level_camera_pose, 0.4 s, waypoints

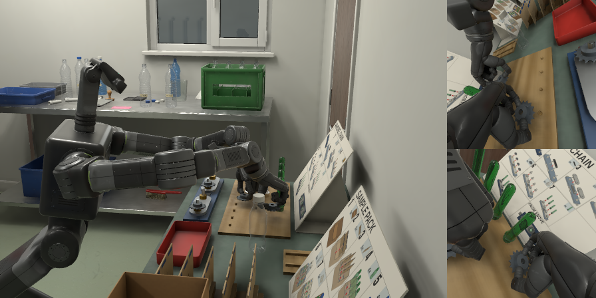R 161 583 1365, 0 100 0, 93 0 37, 13, tips 18 27 107, 18 65 108, 6 44 67, -10 41 60, -21 40 55. L 79 592 1474, 0 100 0, -41 -1 91, 13, tips 17 -26 107, 18 -65 108, 7 -44 68, -10 -40 60, -21 -39 54. Base. Camera 1475, 0 27 96, 100 -1 0
R540646591500600500593500537013t500500500i500500500m500500500r500500500l500500500 L520648618500600500459499591013t500500500i500500500m500500500r500500500l500500500 B500500500

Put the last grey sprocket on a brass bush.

R520635596500600500592500539000t500507497i502490495m500500497r500501497l500501498 L510642637500600500442500581000t501492497i501509496m500500496r500499497l500498498
